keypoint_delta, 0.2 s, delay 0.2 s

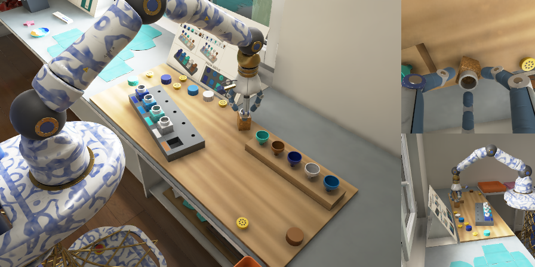R 128 712 847, 0 100 0, 7 0 100, 47, tips 0 -32 146, 27 16 147, -27 16 147. Base. Camera 798, -2 69 72, 100 2 0

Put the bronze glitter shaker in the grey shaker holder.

R500501500502499519499499482t500511500i490494500m510494500
